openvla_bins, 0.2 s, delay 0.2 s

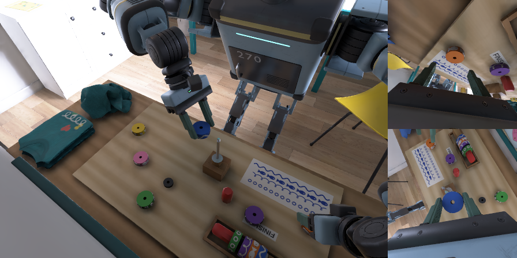R 20 -3 555, 37 83 41, -74 53 -41, 48. L 299 213 517, 7 18 98, -100 -2 7, 76. Base. Camera 1416, -4 -65 -75

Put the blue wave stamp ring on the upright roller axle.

128 128 128 128 128 128 89 128 128 128 128 128 128 176 128 128 128
